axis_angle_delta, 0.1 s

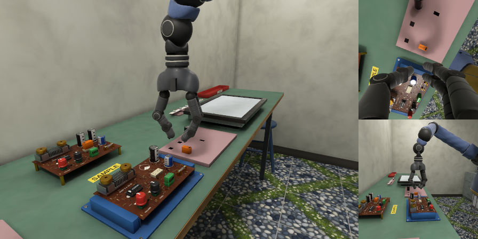R 655 81 99, -1 0 -100, -87 -50 0, 20, tips 0 -22 177, 15 21 178, -15 21 178. Camera 279 472 311, 65 -69 -31, -73 -69 -1

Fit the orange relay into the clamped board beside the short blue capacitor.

position: 0.5 -1.8 -0.6; rotation: -0.02 -0.01 1.00 23.5; gripper: 2.1; thumb: 0.0 0.0 0.0; index: 0.0 0.0 0.0; middle: 0.0 0.0 0.0
